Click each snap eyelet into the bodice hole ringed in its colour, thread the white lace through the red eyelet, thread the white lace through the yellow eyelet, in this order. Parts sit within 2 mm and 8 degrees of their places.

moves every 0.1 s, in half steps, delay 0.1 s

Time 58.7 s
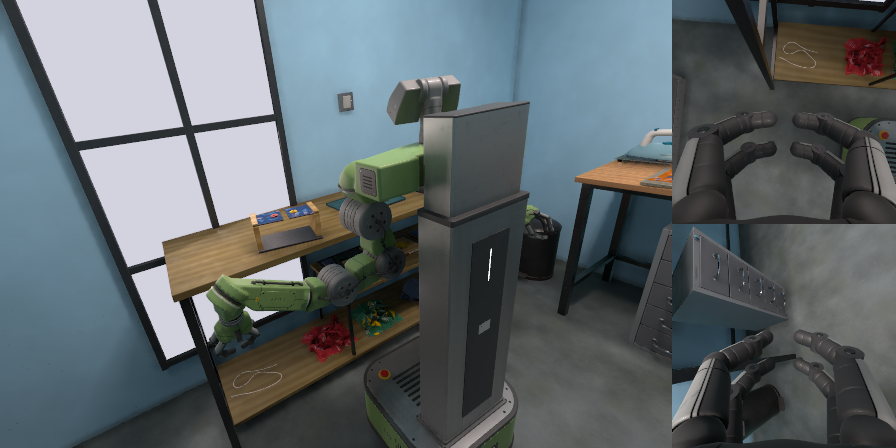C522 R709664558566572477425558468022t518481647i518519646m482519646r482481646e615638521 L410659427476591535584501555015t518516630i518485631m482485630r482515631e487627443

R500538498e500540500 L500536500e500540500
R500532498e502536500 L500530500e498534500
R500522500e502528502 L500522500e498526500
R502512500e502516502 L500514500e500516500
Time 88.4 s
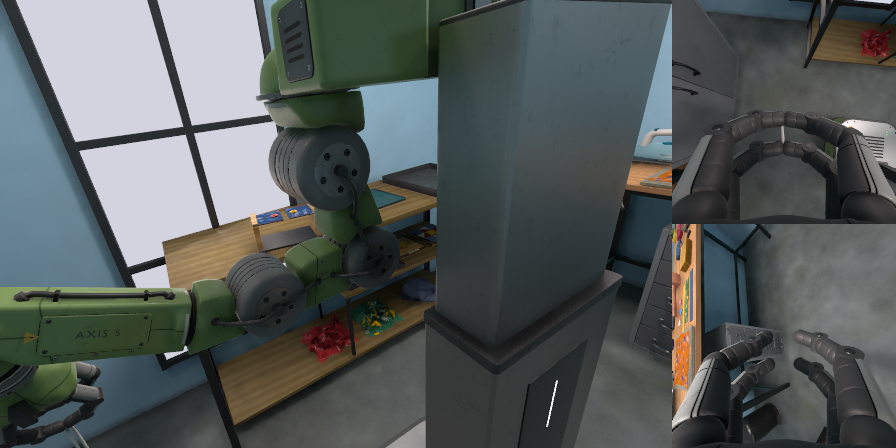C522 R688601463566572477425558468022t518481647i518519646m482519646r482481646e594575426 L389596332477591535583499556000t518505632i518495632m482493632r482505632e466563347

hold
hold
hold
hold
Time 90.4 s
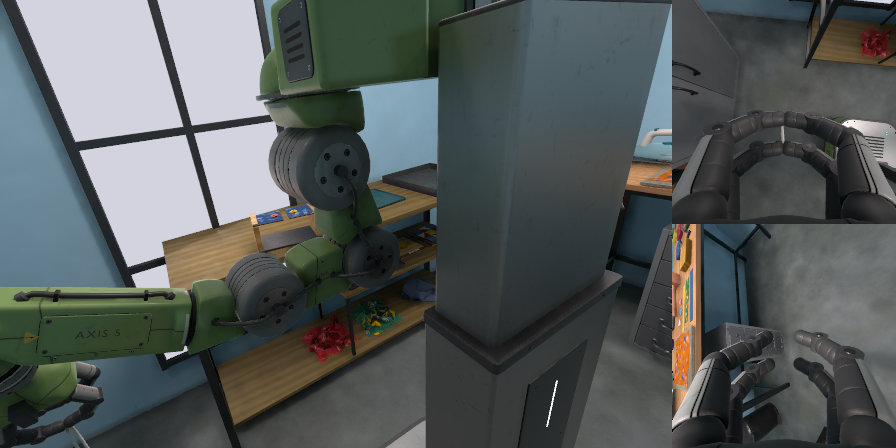C522 R688601463566572477425558468022t518481647i518519646m482519646r482481646e594575426 L389596332477591535583499556000t518505632i518495632m482493632r482505632e466563347

hold
hold
hold
hold
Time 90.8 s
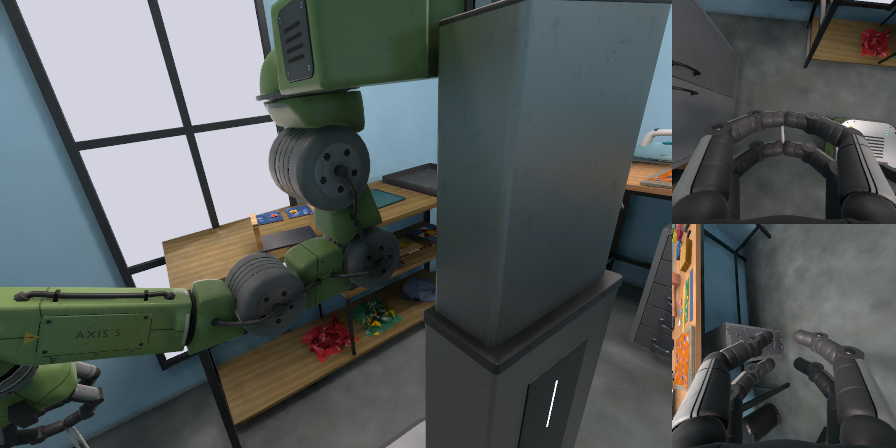C522 R688601463566572477425558468022t518481647i518519646m482519646r482481646e594575426 L389596332477591535583499556000t518505632i518495632m482493632r482505632e466563347

hold
hold
hold
hold
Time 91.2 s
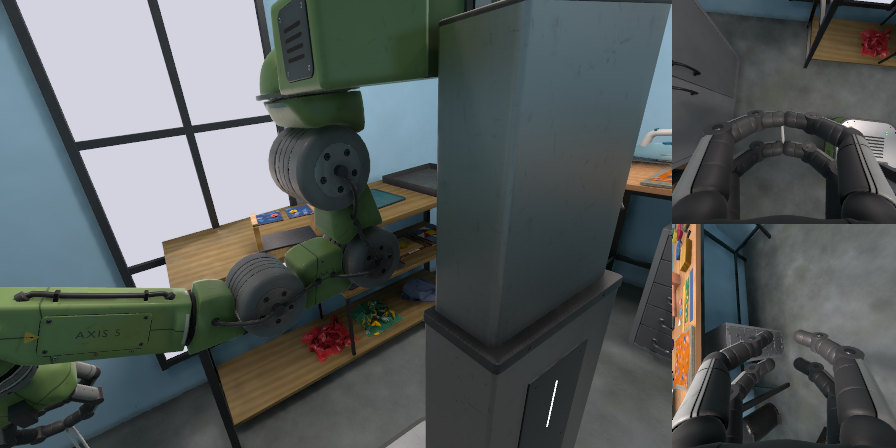C522 R688601463566572477425558468022t518481647i518519646m482519646r482481646e594575426 L389596332477591535583499556000t518505632i518495632m482493632r482505632e466563347

hold
hold
hold
hold
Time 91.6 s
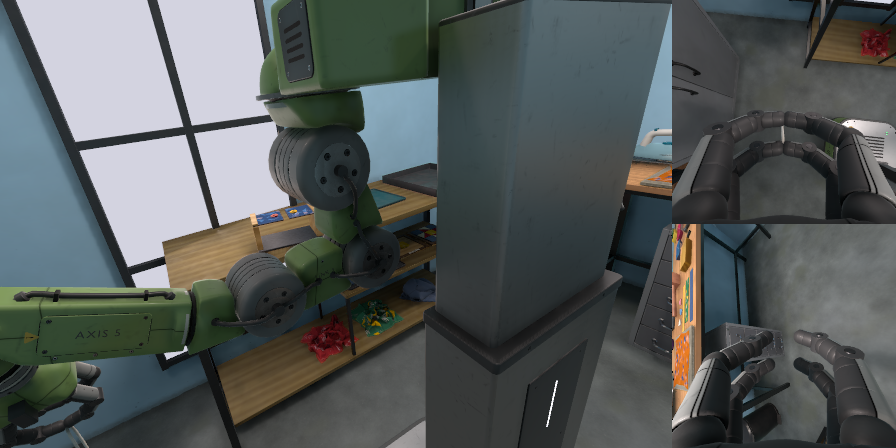C522 R688601463566572477425558468022t518481647i518519646m482519646r482481646e594575426 L389596332477591535583499556000t518505632i518495632m482493632r482505632e466563347

hold
hold
hold
hold
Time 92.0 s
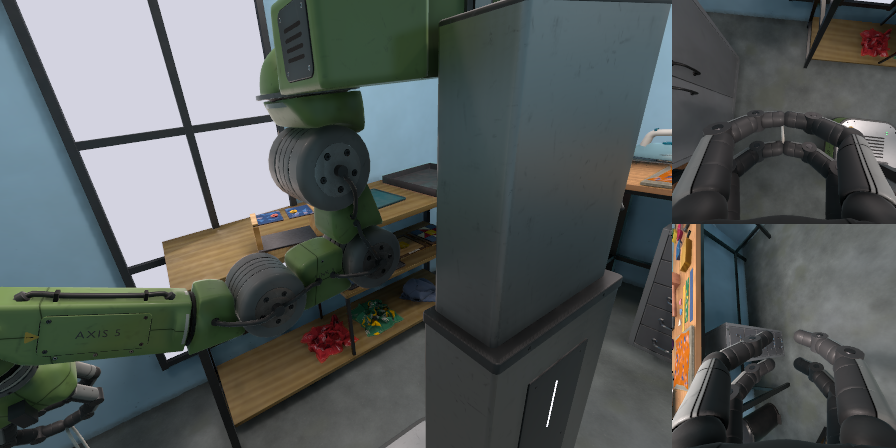C522 R688601463566572477425558468022t518481647i518519646m482519646r482481646e594575426 L389596332477591535583499556000t518505632i518495632m482493632r482505632e466563347

hold
hold
hold
hold
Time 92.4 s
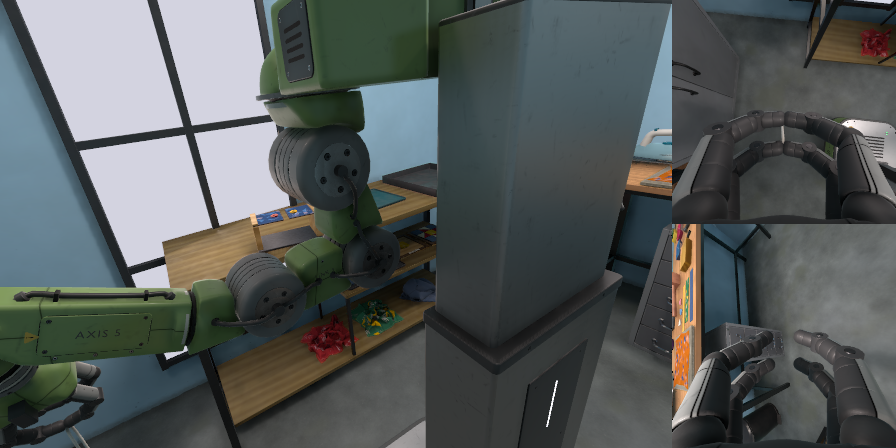C522 R688601463566572477425558468022t518481647i518519646m482519646r482481646e594575426 L389596332477591535583499556000t518505632i518495632m482493632r482505632e466563347

hold
hold
hold
hold
hold
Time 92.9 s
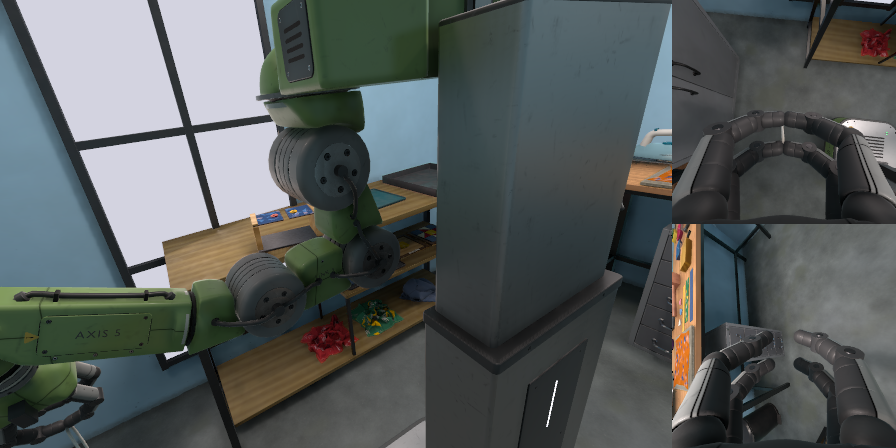C522 R688601463566572477425558468022t518481647i518519646m482519646r482481646e594575426 L389596332477591535583499556000t518505632i518495632m482493632r482505632e466563347

hold
hold
hold
hold
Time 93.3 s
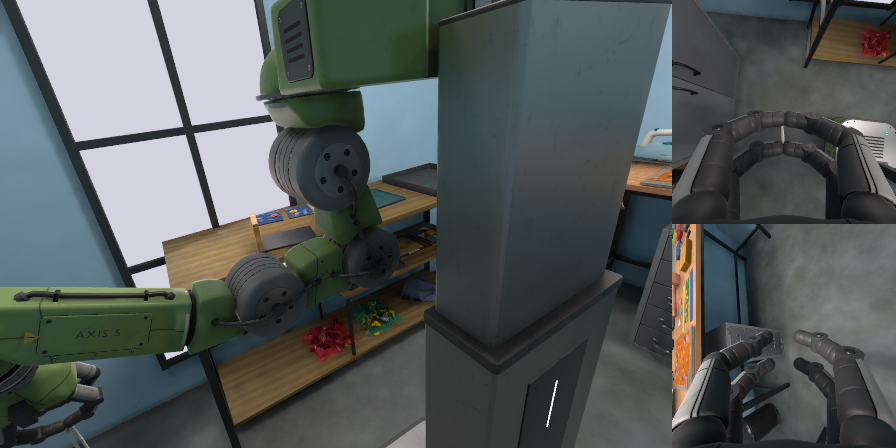C522 R688601463566572477425558468022t518481647i518519646m482519646r482481646e594575426 L389596332477591535583499556000t518505632i518495632m482493632r482505632e466563347

hold
hold
R496496511498494498500 L493496515502500500500
R488492526497488495500 L483492531504498503500
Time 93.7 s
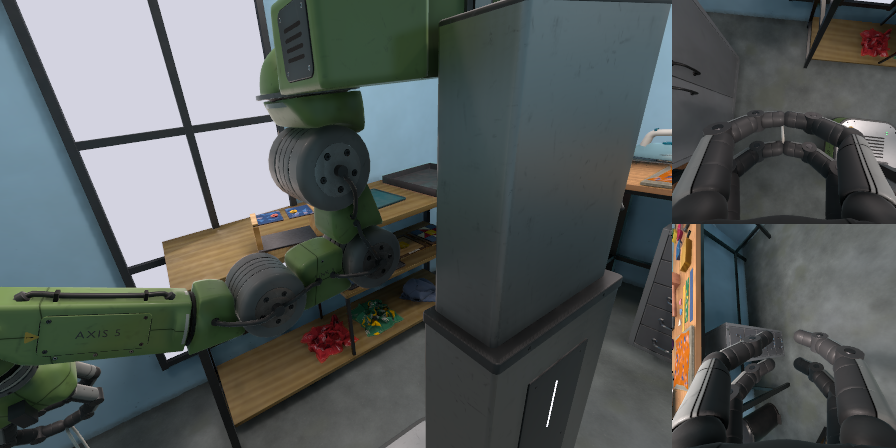C522 R688600464566571478426559467022t518481647i518519646m482519646r482481646e593575426 L388596333477590536583499556000t518505632i518495632m482493632r482505632e466563348

R478488546493480492500 L470486553505498505500
R471484561492474490500 L460480571509498508500
R465482570490468488500 L454476584511498508500
R460482575488466487500 L450476590511496508500
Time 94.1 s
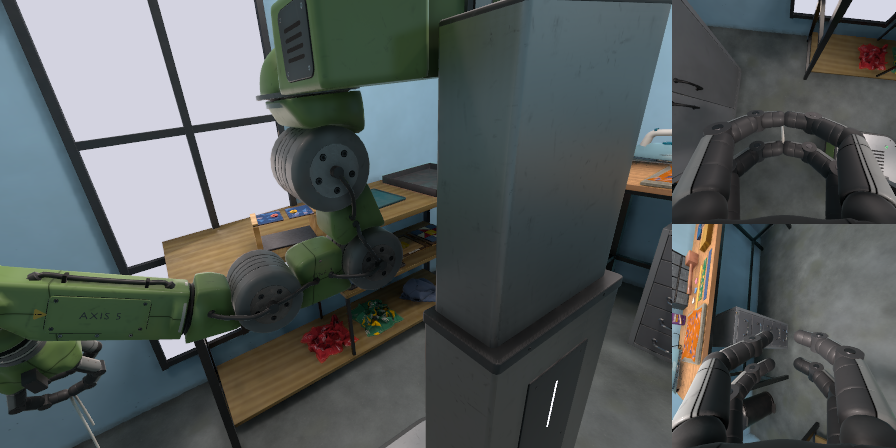C522 R682597477575565487438561451022t518481647i518519646m482519646r482481646e590576426 L380592348472587540582500557000t518505632i518495632m482493632r482505632e464563351

R455484578491466486500 L450476592511496508500
R449490577491466486500 L450476594511496508500
R443496578491466486500 L450474594512496509500
R439500577491466486500 L450474592512496511500
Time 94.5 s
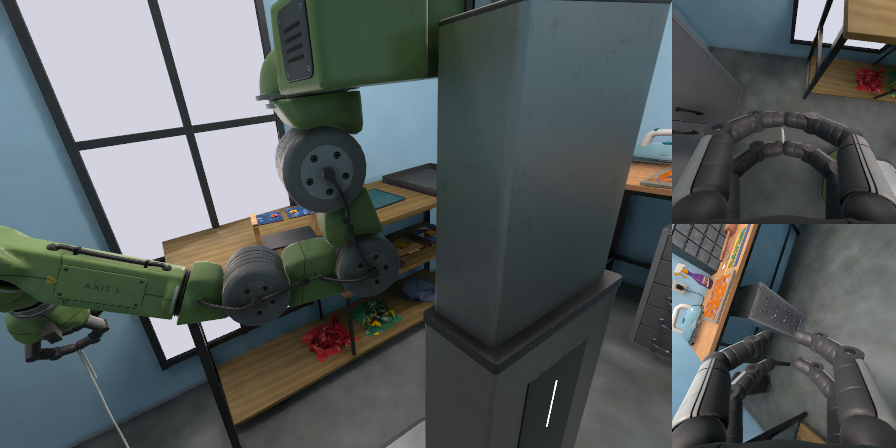C522 R671594494583556502460562432022t518481647i518519646m482519646r482481646e585578427 L369587368466582546580500559000t518505632i518495632m482493632r482505632e460563355

R433500576491464484500 L450476592512496511500
R428500573491464484500 L450474592510496510500
R422502568491466484500 L450474592511496508500
R417502564494468482500e482504490 L450474592512496509500
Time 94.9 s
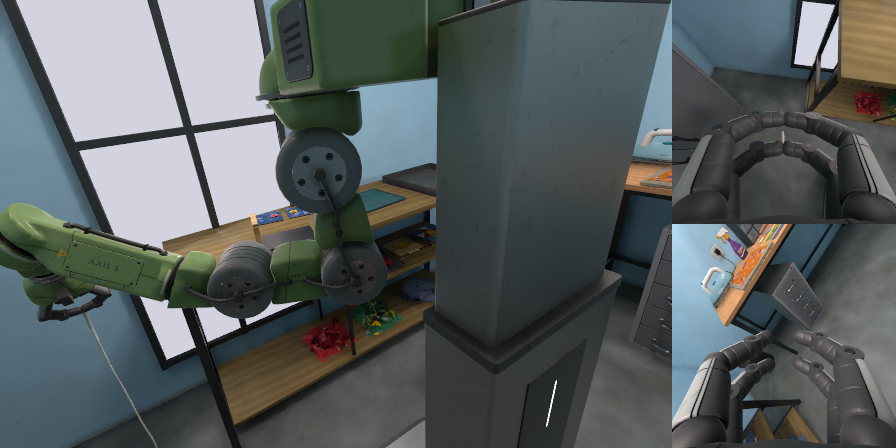C522 R655594511586546520486559421022t518481647i518519646m482519646r482481646e581580426 L358581389460576551579500562000t518505632i518495632m482493632r482505632e454563360

R410502559494468482500 L450474592512496511500
R405502554494468482500 L450476592512496511500
R403504545492468482500 L450476592510496510500
R402504539494470482500 L450474592510496510500
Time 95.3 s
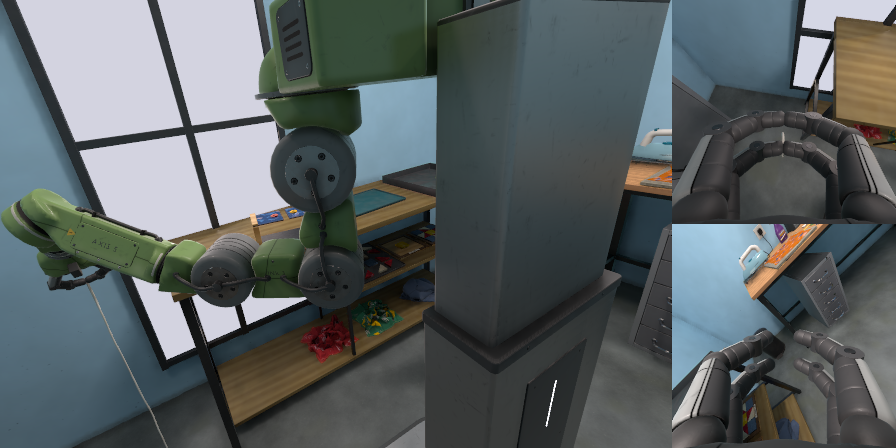C522 R634595524585536538514555417022t518481647i518519646m482519646r482481646e577582424 L346576409454569555577501564000t518505632i518495632m482493632r482505632e446561367

R399504534494470480500 L450474592512496511500
R396504527494472480500 L450474592512496511500
R394504519494472480500 L452474594512496511500
R393504512495472483500 L454474594512496511500
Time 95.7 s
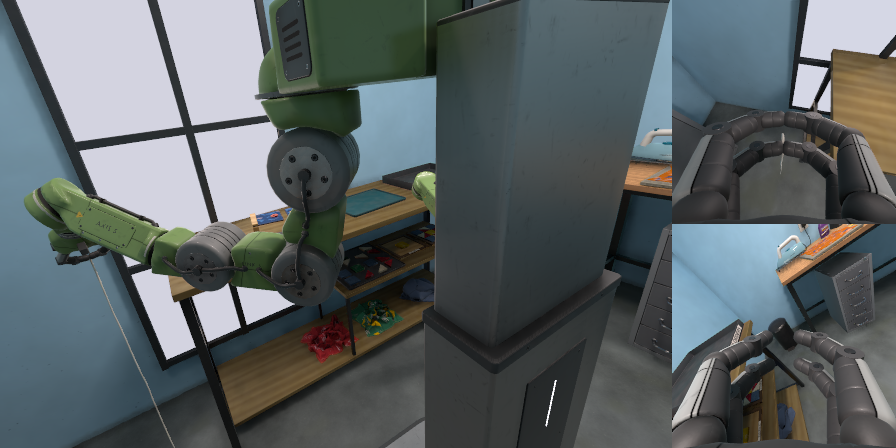C522 R610595530580526554539547420022t518481647i518519646m482519646r482481646e575584421 L335571430448562559576500565000t518505632i518495632m482493632r482505632e438558375

R394504508495472483500 L461474596510498510500
R394504506495472483500 L471476598510500510500
R393506502495470483500 L486480603512502509500
R394506498495468483500 L501482604512504509500
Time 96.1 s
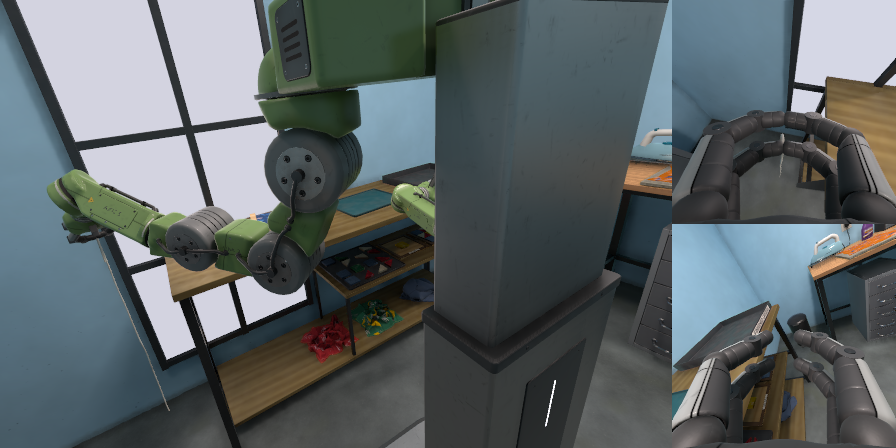C522 R589596532571519567558539428022t518481647i518519646m482519646r482481646e573585419 L328567449445555563576500566000t518505632i518495632m482493632r482505632e433554382

R395506496497468483500 L517484604511506508500
R397506495497468483500 L530488602509510508500
R395506492499466485500 L543492599507512508500
R396504490499464487500 L552494593505516507500
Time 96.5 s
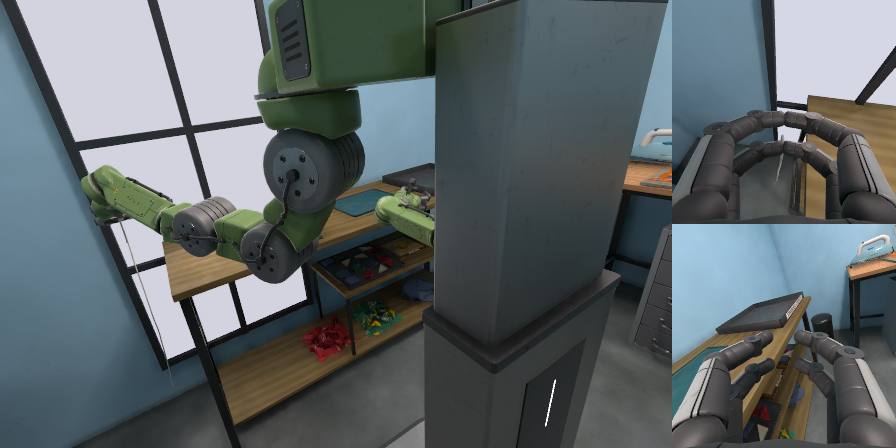C522 R565597532555512582578528444022t518481647i518519646m482519646r482481646e573586416 L332564473447547570579499561000t518505632i518495632m482493632r482505632e432552392

R398504489498462489500 L564492583501520504500
R400502487500462490500 L573492572500522502500
R401502485500462490500 L581494560496526501500
R402504481500462490500 L587496551490528498500
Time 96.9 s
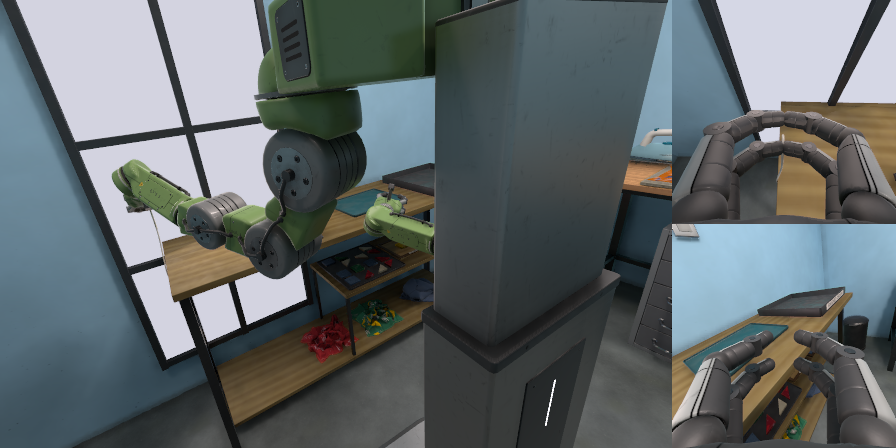C522 R538598529529508596594519470022t518481647i518519646m482519646r482481646e573587413 L348563492458546578589502546000t518505632i518495632m482493632r482505632e436552400

R405504478502462490500 L589494541486530497500
R405504476502460490500e504490493 L593496534486532497500e503524523
R406504470502460492500e506490493 L594496528484532497500e503524523
R407502464502460492500e506498493 L592498528485532495500e508496522
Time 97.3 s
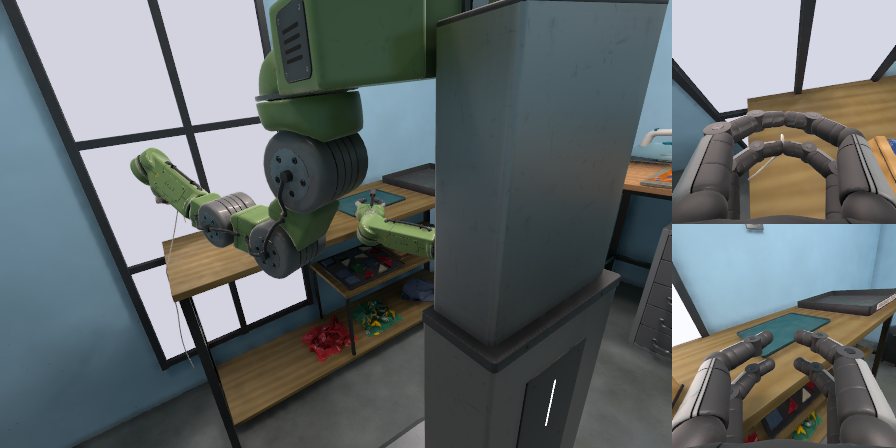C522 R518599525505506600599512495022t518481647i518519646m482519646r482481646e574586412 L366563500475554580596504528000t518505632i518495632m482493632r482505632e438553403

R410500461501460494500 L594492530485532495500e512478523
R413502457501462494500 L594496528484532497500
R416502454503462495500 L592496528484532497500
R418502454503460495500 L588498527484530497500
